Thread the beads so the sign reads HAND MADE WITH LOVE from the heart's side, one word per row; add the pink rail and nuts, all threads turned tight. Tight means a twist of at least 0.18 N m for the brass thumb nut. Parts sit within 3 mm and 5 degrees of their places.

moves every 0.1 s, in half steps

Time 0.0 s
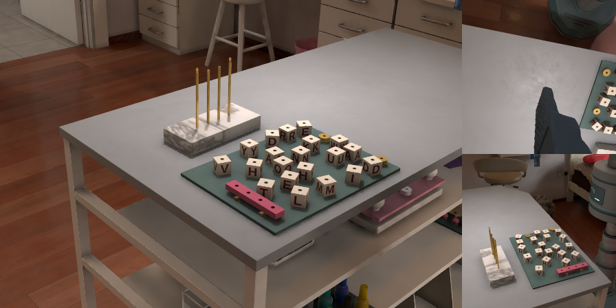C528 R628595596500600499419500441090e636458535

R500498496
B500504500
B500515500
R496496496 B501531500
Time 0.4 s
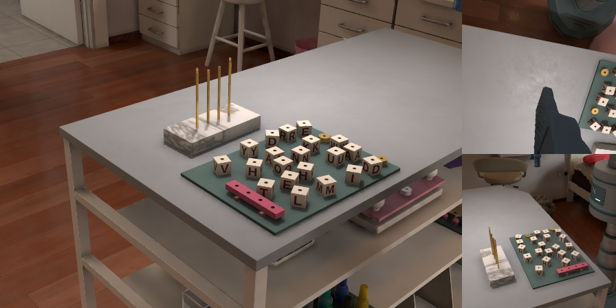C528 R626596594500600499419499441090e634458533

B501545501
B502555501
B502561501
B502562501
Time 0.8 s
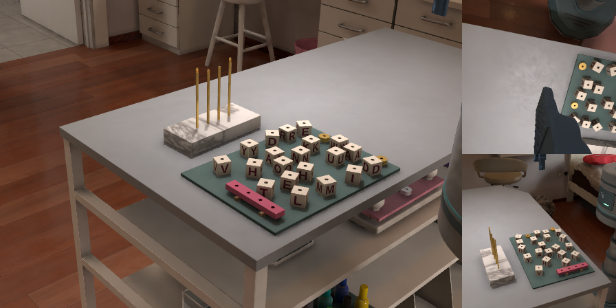C528 R610594580499600500419499441090e617458522

R478506502 B502559501
B502550501
B501537500
B500520500
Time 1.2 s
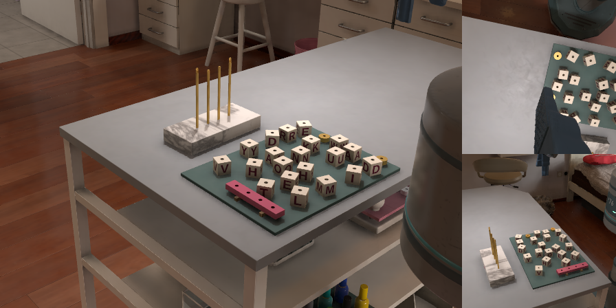C528 R590595570500600500419500441090e598459511

hold
hold
hold
hold
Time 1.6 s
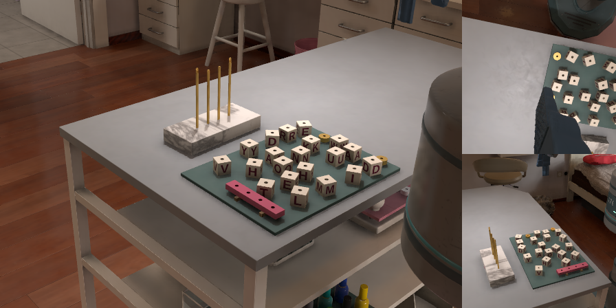C528 R591595570500600499419499441090e597459510

hold
hold
hold
hold
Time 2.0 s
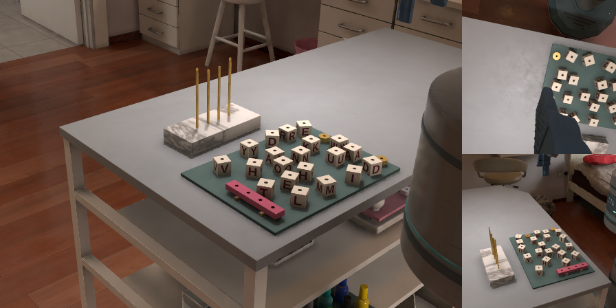C528 R591595570500600500419500441090e596459510

R496510500e514506498
R496524500e514522498
R496542500e514538500
R496554500e514546504
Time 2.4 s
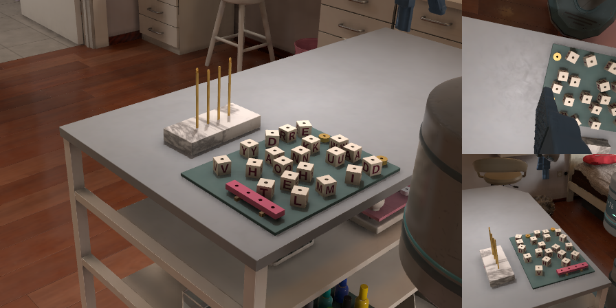C528 R591600570500600499419500441090e596463510

R496558500e514548506
R496554500e514546504
R496548502e514544500
R498544502e514542498
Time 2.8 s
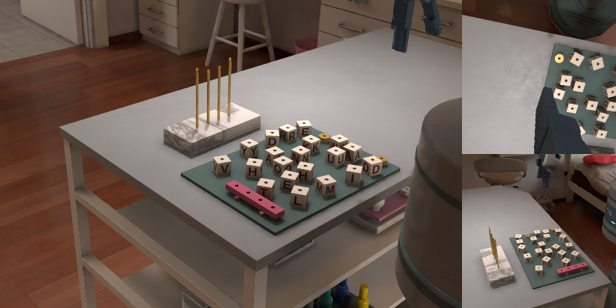C528 R590611570500600499419500441090e596473511

R498546500e514542498
R496546500e514542498
R496540500e514540494
R496526502e514530490
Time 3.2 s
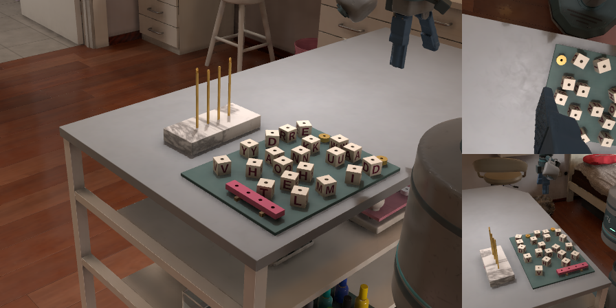C528 R590619570500600499419500441090e596482511

hold
hold
hold
hold
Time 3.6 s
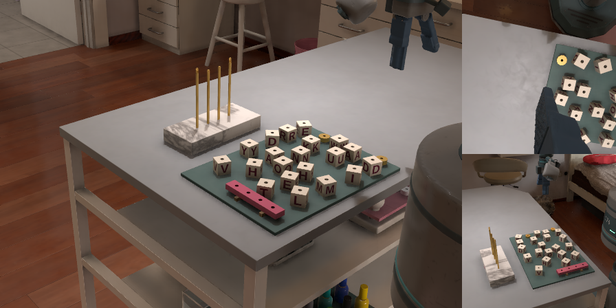C528 R590620570500600500419500441090e597484510

hold
R474508494500502500460
R448514485500504500460
R418520477500506500460
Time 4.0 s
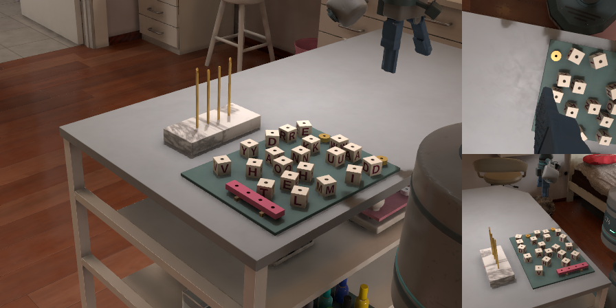C528 R584621568500600500418500443085e594484510

R402524475500508500500
R394528473500508500461
R394528471500508500500
R392528471500508502500
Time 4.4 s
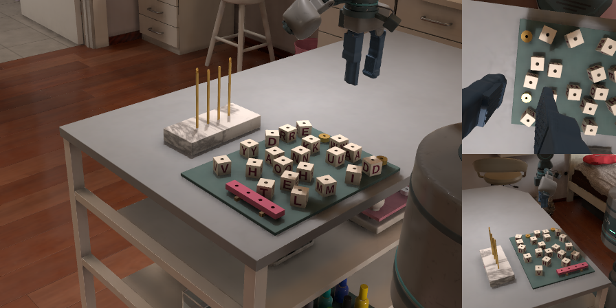C528 R564626562501600500415501448037e583486510

R392526471500508502500
R392528471500508502500
R394530471500508502500
R394532471500508502500
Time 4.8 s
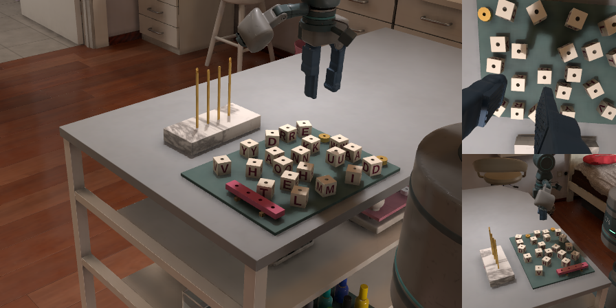C528 R542631555501600500412501453037e571490510

R394532471500508502500
R394534471500508502500
R394536473498508502500
R396540473498508502500
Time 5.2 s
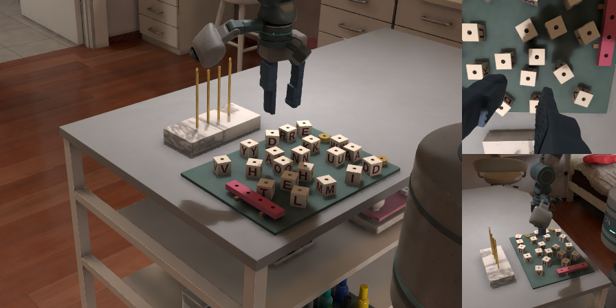C528 R522638549501600500409501458037e557497509

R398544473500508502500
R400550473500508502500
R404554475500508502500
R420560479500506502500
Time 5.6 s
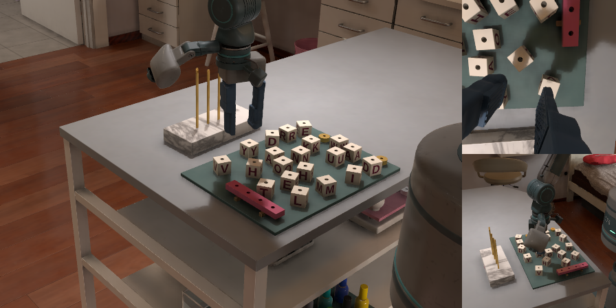C528 R502648543502600500407501463037e544507508

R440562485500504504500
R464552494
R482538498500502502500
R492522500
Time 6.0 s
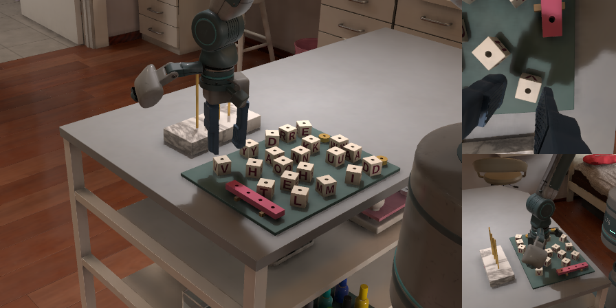C528 R496657541501600500406501465037e537516509

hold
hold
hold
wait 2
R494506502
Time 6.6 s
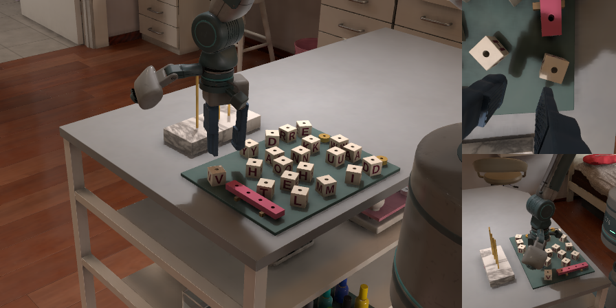C528 R496657541500600500406500465037e536516509

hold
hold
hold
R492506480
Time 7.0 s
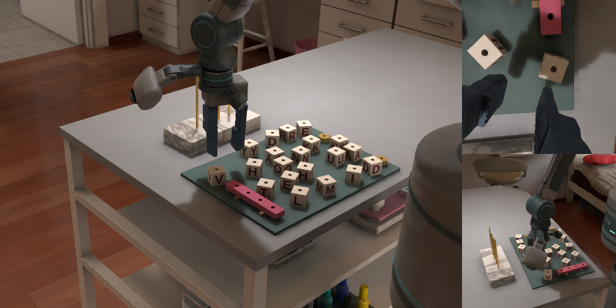C528 R496657542500600500406500465037e536517509

R486508458
R483512446
R485516452
R488524468
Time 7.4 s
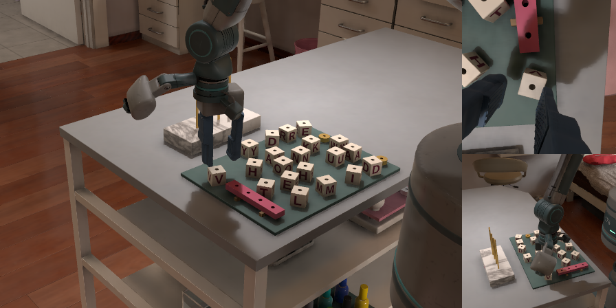C528 R493659532500600500406500465037e533516505

R494530484
R496536496
R496536500
R500526500
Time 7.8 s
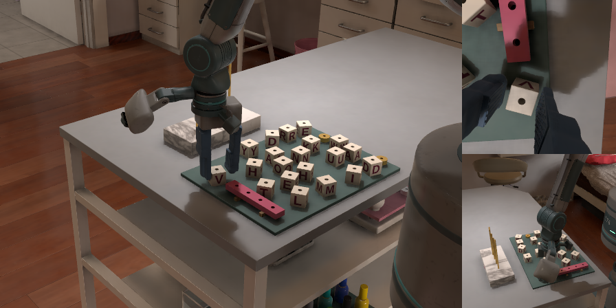C528 R493665530500600500406500465037e530521505

R502512502500502500500
hold
hold
R498502502500500500491
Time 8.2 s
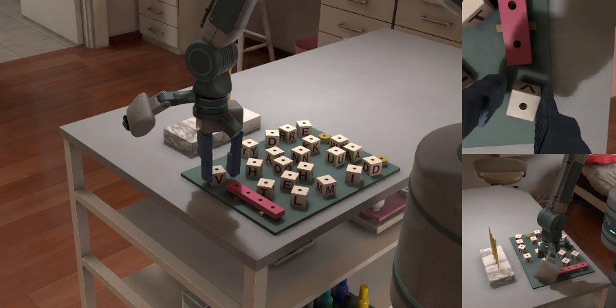C528 R494666530500600500406500466037e530521505

hold
R498504500
hold
hold
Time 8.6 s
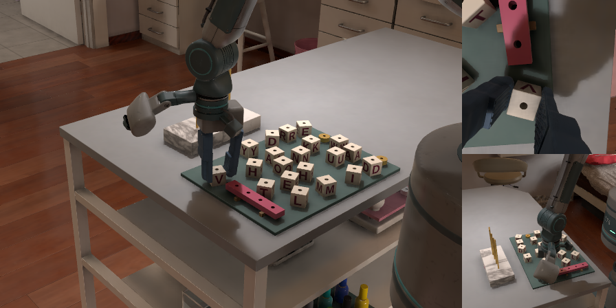C528 R494666530500600500406500466030e530521505

hold
R498478500
R498450502
R496418508500506500500
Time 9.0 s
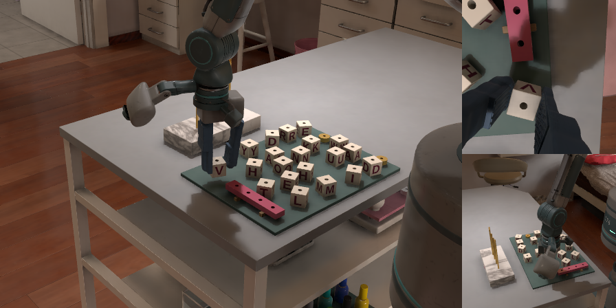C528 R494659531500600500406500466030e532517504

R496404518500516500500
R492400536500532500500
R489408550498544498500
R487422562498554498500
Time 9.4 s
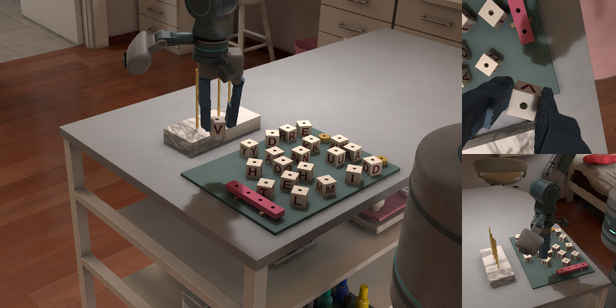C528 R493639538500600500400500490030e540506502

R487436568500560498500
R485452570500562500500
R485462570500562500500
R485470570500562500500
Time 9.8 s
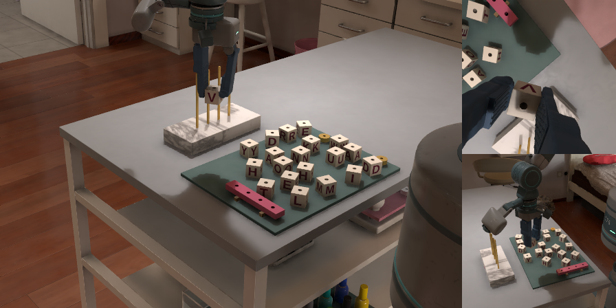C528 R490628552500600499406500534030e544505506

R485472572502562500500
R485474572502562500500
R485476574502562500500
R483480574500562500500
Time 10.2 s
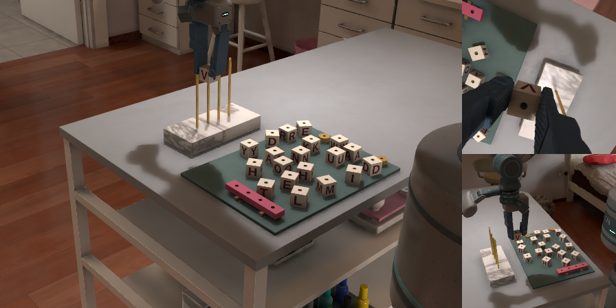C528 R488622567500600500430500572030e544510512

R485484574500562500500
R485486576502562500500
R483486578502562500500
R483492580500562500500
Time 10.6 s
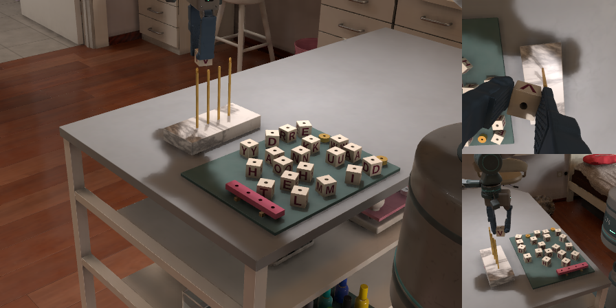C528 R485619582500600499469500595030e544518519

R483498582500562500500
R485502578502558498500
R485504570502550498500
R485506554502538500500
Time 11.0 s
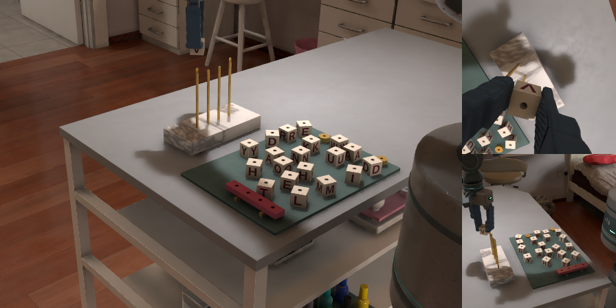C528 R483618597500600499508501600030e541534528

R490508542502526500500
R492506522502512500500
R494506510500504500500
R494502504
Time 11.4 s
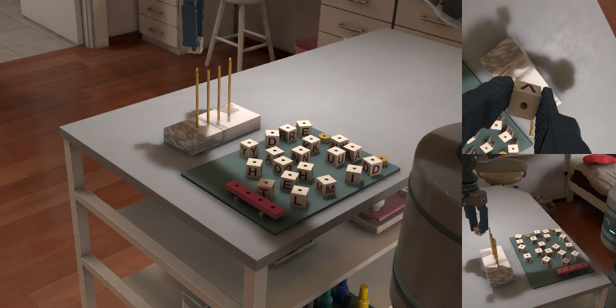C528 R483619600500600500516500599030e541542530

hold
hold
R496504498500488500500
R500504492500474500500
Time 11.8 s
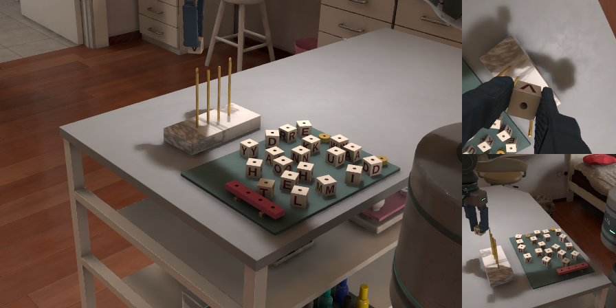C528 R483619600500600500511500599030e541542530

R504504484500460500500
R506504480500450500500
R506504478500444500500
R506504478500444498500
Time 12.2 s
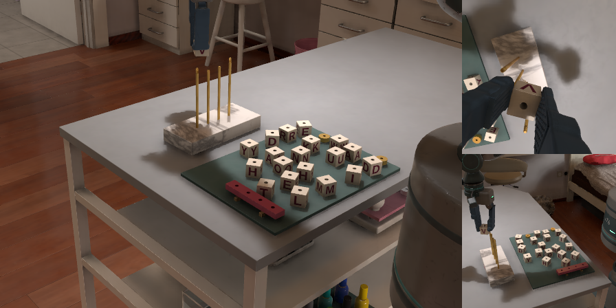C528 R485619596500600500475500597030e542533528

R506506480500444498500
R506506480500444500500
R506506482500450500500
R504502484500458500500
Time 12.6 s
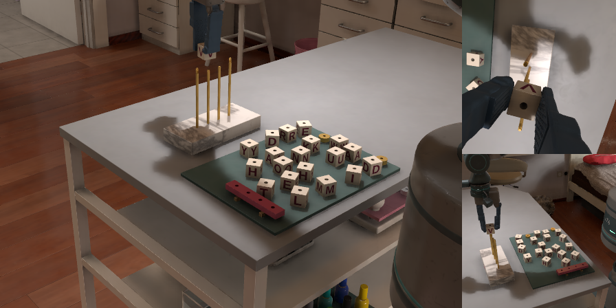C528 R487620591500600500441500581030e543527525

R502504488498470500500
R502504492498480500500
R500504498500490500500
R498502500500496500500
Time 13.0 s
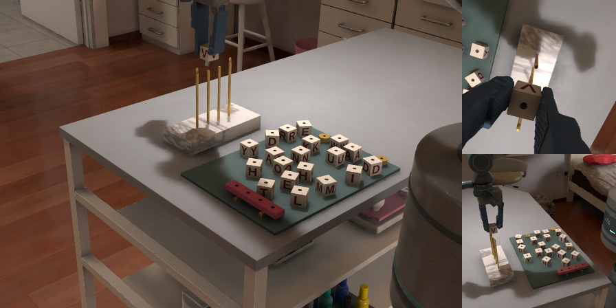C528 R488620590500600500431500572030e544524524

hold
hold
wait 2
R494516504
R492528506500498498500
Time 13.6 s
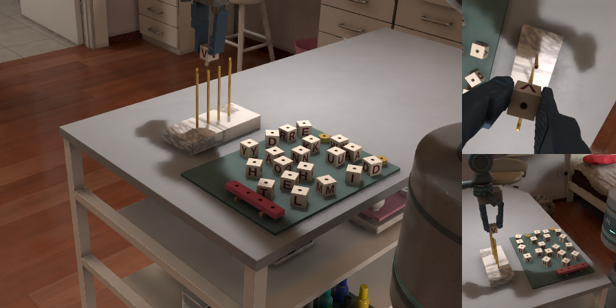C528 R488620590500600500431500572030e544525524

R492538506
R494538502
R496542502
R498550502
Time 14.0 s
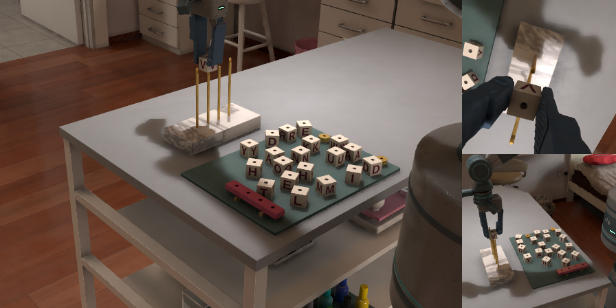C528 R487628590500600500430500572030e543529526

R498568502
R496582502
R496592500
R496586502502500500500
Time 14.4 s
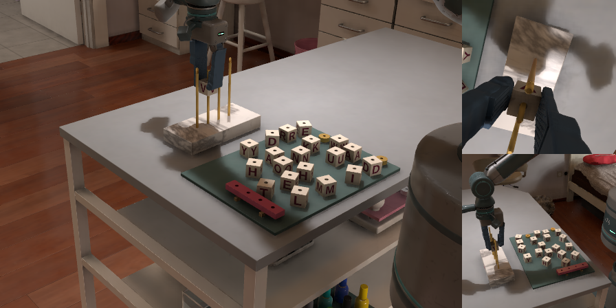C528 R487643590501600500430501572030e540537528

R498562502508500494500
R498536502514500486500
R498518502520500478500
R498508502524500474500
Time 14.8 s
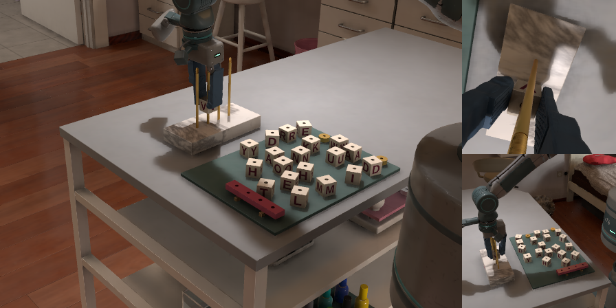C528 R488652590509599508430500572030e536542527

R498504504528500472500
R498504504528500470500
R498504504526500470500
R498504504526500470500
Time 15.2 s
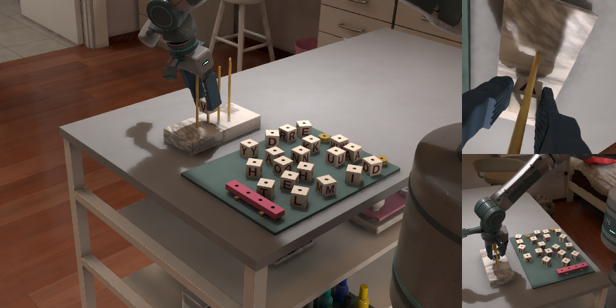C528 R488652591528592527431500572030e530547521

R498502504528500470500
R498502504528500470500
R498502504526500472500
R498506504522500476500
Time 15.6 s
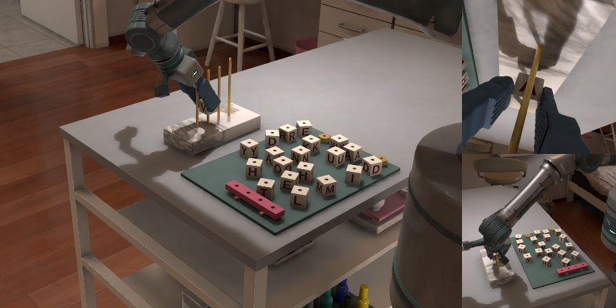C528 R488651591545578543431500572030e523556516

R498522504516500484500
R498540504508500492500
R498546502
R496538502
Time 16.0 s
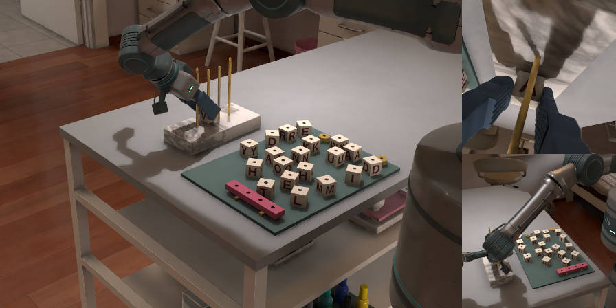C528 R489657592550571549431500572030e521565514

R494522502
R494512502
hold
hold
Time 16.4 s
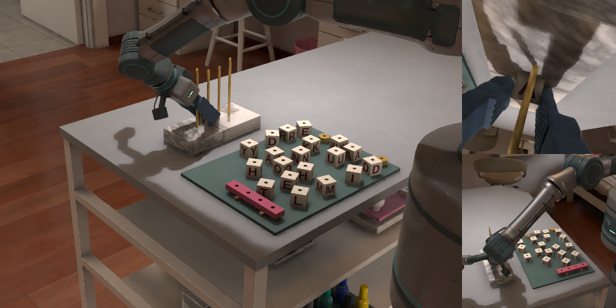C528 R489659592550571549431500572030e521568514

R496506502500500500506
hold
hold
hold
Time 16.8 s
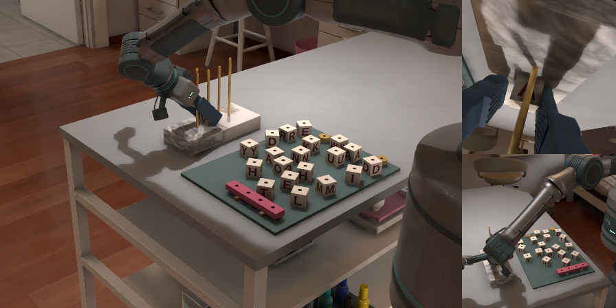C528 R489659592550571549430500572036e521567514

hold
hold
R494494504
R492480506498500500500
R490450504496500504500
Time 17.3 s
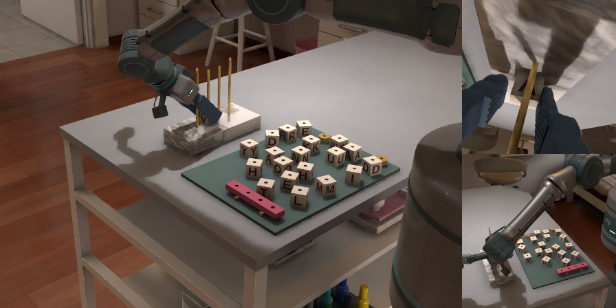C528 R489657592550572549431500572036e521566514

R492424502490500510500
R492408500478500524500
R492410498464500538500
R490412496456500546500
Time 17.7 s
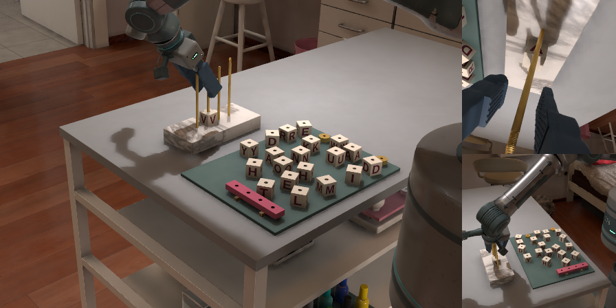C528 R488640591538584538430500572036e527544517

R488414496456500546500
R488426494462502538500
R490442494468500532500
R498464484476498524500
